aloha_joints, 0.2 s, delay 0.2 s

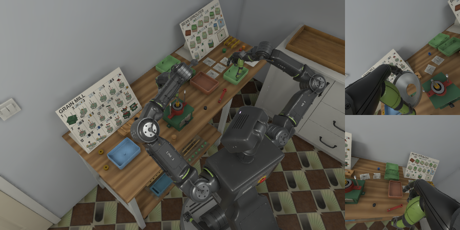R joints 144 71 -108 109 -82 81 -127, 439 -311 320, 4 25 -97, 98 -18 -1, 53, tips 15 0 125, 15 92 125, 7 44 74, -10 40 66, -21 39 60. L joints 133 19 -101 87 94 -90 78, 503 54 336, 0 0 -100, -97 -24 0, 96, tips 15 10 124, 24 -101 125, 6 -100 126, -10 -43 55, -22 -42 51. Torso joints 337. Base. Camera -218 490 1287, 49 -31 -81, -55 -83 -1
[2.317, 0.328, -1.756, 1.513, 1.633, -1.570, 1.366, 1.00, 0.015, 0.010, 0.124, 0.024, -0.101, 0.125, 0.006, -0.100, 0.126, -0.010, -0.043, 0.055, -0.022, -0.042, 0.051, 2.510, 1.240, -1.891, 1.897, -1.434, 1.420, -2.213, 0.55, 0.015, 0.000, 0.125, 0.015, 0.092, 0.125, 0.007, 0.044, 0.074, -0.010, 0.040, 0.066, -0.021, 0.039, 0.060, 0.337, 0.000, 0.000, 0.000]

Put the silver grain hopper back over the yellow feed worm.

[2.253, 0.152, -1.759, 1.360, 1.604, -1.543, 1.400, 0.84, 0.016, -0.016, 0.128, 0.023, -0.085, 0.127, 0.006, -0.089, 0.126, -0.010, -0.044, 0.055, -0.022, -0.042, 0.051, 2.511, 1.240, -1.891, 1.899, -1.433, 1.421, -2.210, 0.55, 0.015, 0.000, 0.124, 0.015, 0.092, 0.125, 0.007, 0.044, 0.075, -0.010, 0.040, 0.066, -0.021, 0.039, 0.060, 0.337, 0.000, 0.000, 0.000]
